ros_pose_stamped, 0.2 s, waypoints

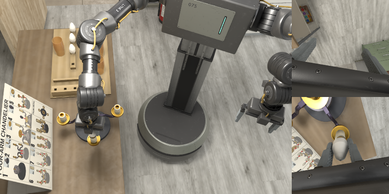R 651 -296 198, 0 0 -100, -23 97 0, 34. L 506 291 444, 0 0 -100, 0 100 0, 110. Base. Camera 1109 33 1369, -52 -13 -85, -34 94 6
right_pose: {position: {x: 0.6511, y: -0.2964, z: 0.1983}, orientation: {x: -0.116, y: 0.993, z: -0.001, w: 0.000}}
right_gripper: {position: 0.0336}
left_pose: {position: {x: 0.5058, y: 0.2912, z: 0.4441}, orientation: {x: 0.000, y: -1.000, z: 0.000, w: 0.000}}
left_gripper: {position: 0.1100}
base: {forward: 0.0000, left: 0.0000, turn_left: 0.000}

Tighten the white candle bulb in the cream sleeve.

right_pose: {position: {x: 0.6514, y: -0.2965, z: 0.1984}, orientation: {x: 0.137, y: 0.991, z: -0.001, w: 0.000}}
right_gripper: {position: 0.0286}
left_pose: {position: {x: 0.5059, y: 0.2910, z: 0.4443}, orientation: {x: 0.000, y: -1.000, z: 0.000, w: 0.000}}
base: {forward: 0.0002, left: -0.0001, turn_left: 0.000}
